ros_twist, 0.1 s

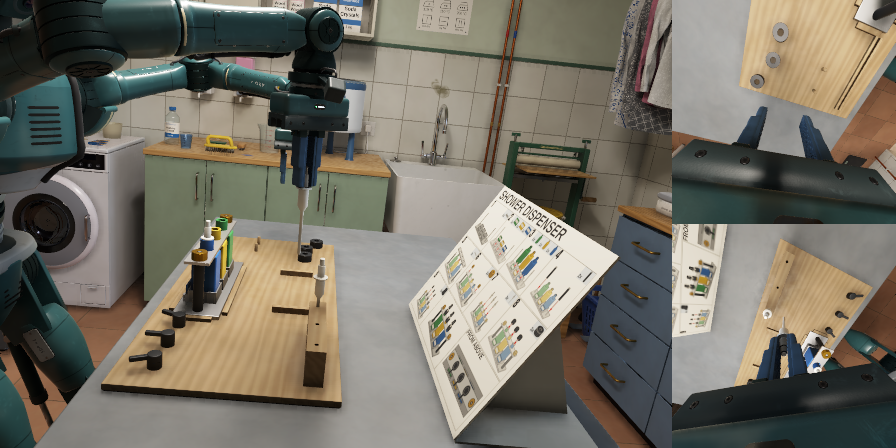R 575 -195 282, 1 0 -100, -81 -58 0, 11. L 541 314 182, 0 -1 -100, -100 -8 0, 47. Base. Camera 590 -981 426, 5 96 -26, 99 -2 10

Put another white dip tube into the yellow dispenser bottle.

right_twist: {linear: {x: -0.180, y: 0.209, z: 0.016}, angular: {x: 0.00, y: 0.00, z: 0.00}}
right_gripper: {position: 0.000}
left_twist: {linear: {x: 0.000, y: 0.000, z: 0.000}, angular: {x: 0.00, y: 0.00, z: 0.00}}
left_gripper: {position: 0.047}
cmd_vel: {linear: {x: 0.000, y: 0.000}, angular: {z: 0.00}}
